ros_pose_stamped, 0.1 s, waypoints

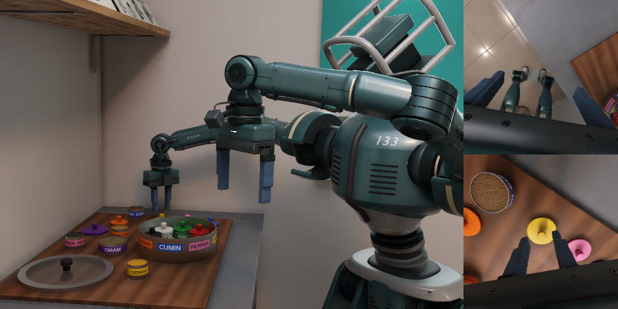R 209 -734 924, 0 -1 -100, -100 -2 0, 36. L 460 4 1154, 0 0 -100, 0 -100 0, 110. Base. Camera 1039 723 1361, -60 -78 -15, -80 61 3
right_pose: {position: {x: 0.2086, y: -0.7342, z: 0.9236}, orientation: {x: 0.716, y: -0.698, z: 0.001, w: 0.004}}
right_gripper: {position: 0.0362}
left_pose: {position: {x: 0.4601, y: 0.0040, z: 1.1536}, orientation: {x: 1.000, y: 0.001, z: 0.000, w: 0.000}}
left_gripper: {position: 0.1100}
base: {forward: 0.0000, left: 0.0000, turn_left: 0.000}

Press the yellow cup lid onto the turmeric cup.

right_pose: {position: {x: 0.2086, y: -0.7342, z: 0.8986}, orientation: {x: 0.716, y: -0.698, z: 0.003, w: 0.005}}
left_pose: {position: {x: 0.4601, y: 0.0039, z: 1.1536}, orientation: {x: 1.000, y: 0.001, z: 0.000, w: 0.000}}
base: {forward: 0.0000, left: 0.0001, turn_left: 0.000}
